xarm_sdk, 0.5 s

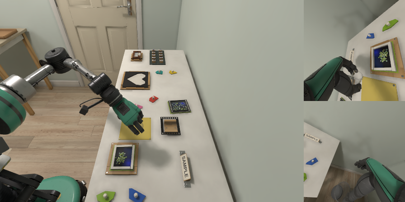R 572 -98 1044, 0 -1 -100, 99 -11 0, 96, tips 15 -12 123, 21 106 124, 4 106 125, -13 107 122, -28 104 102. L 593 307 893, 27 27 -93, -77 63 -4, 32, tips 15 -20 125, 24 -67 126, 6 -66 125, -10 -43 56, -22 -42 51. Base. Camera 730 -74 1410, -14 72 -68, 98 20 1
right.set_servo_cartesian([571.7, -98.0, 1044.2, -180.0, 0.3, 83.9])
right.set_gripper_position(850)
right.move_thumb(15.0, -12.1, 123.1)
right.move_index(21.1, 105.7, 124.2)
right.move_middle(4.0, 106.3, 125.3)
right.move_ring(-12.5, 106.7, 121.6)
right.move_little(-28.1, 104.4, 102.2)
left.set_servo_cartesian([592.9, 306.6, 893.0, -177.5, 22.1, -128.3])
left.set_gripper_position(282)
left.move_thumb(14.9, -19.7, 124.5)
left.move_index(23.7, -66.8, 125.5)
left.move_middle(6.4, -66.3, 125.1)
left.move_ring(-10.4, -43.1, 56.1)
left.move_little(-22.1, -42.0, 51.2)
base.move(0.0, 0.0, 0.0)

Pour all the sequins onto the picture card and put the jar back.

right.set_servo_cartesian([571.7, -97.9, 1044.2, -180.0, 0.4, 83.9])
right.move_thumb(14.9, -12.0, 123.1)
left.set_servo_cartesian([614.0, 385.0, 892.7, -163.1, 0.9, -107.9])
left.set_gripper_position(149)
left.move_thumb(16.8, -35.8, 121.4)
left.move_index(22.7, -59.6, 123.9)
left.move_middle(5.8, -59.2, 122.3)
left.move_ring(-10.7, -42.6, 55.6)
left.move_little(-21.4, -41.2, 50.8)
base.move(-0.1, 0.0, 0.0)
